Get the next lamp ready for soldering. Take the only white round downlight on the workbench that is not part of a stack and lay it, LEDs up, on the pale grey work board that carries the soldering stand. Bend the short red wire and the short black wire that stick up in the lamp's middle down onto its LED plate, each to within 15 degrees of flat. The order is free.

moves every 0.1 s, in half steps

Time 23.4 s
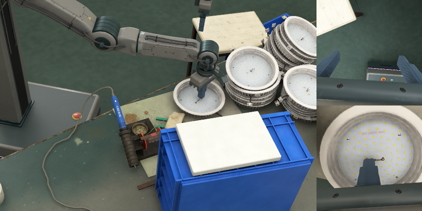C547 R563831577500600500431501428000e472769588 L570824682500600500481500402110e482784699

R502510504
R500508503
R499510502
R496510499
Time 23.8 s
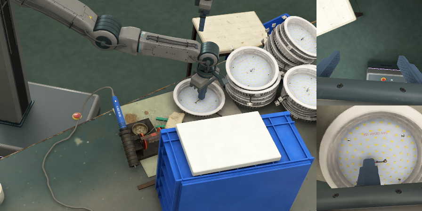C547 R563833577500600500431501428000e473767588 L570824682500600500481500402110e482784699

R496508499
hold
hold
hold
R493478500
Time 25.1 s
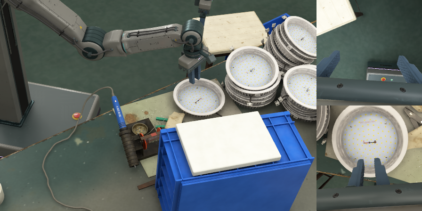C547 R554809578515599499432510428030e460784592 L570824682500600500481500402110e482784700

R483472502499500494540
R492488501501500498529
R497494500500500500500
hold
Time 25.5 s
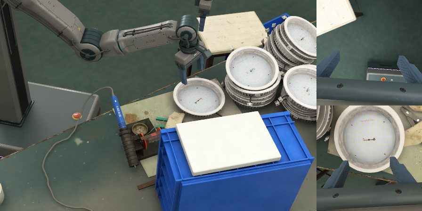C547 R552806578518598499432511428077e459786592 L570824682500600500481500402110e482784699

hold
hold
hold
hold
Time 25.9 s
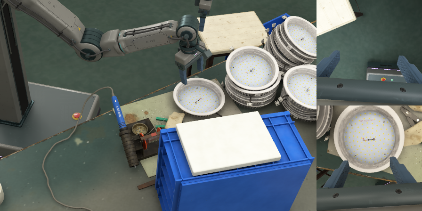C547 R552806578517598498432511428077e459785592 L570824682500600500481500402110e482784699

hold
hold
hold
hold
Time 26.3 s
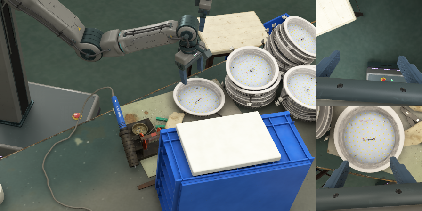C547 R552806578517598498432511428077e459785592 L570824682500600500481500402110e482784699

done
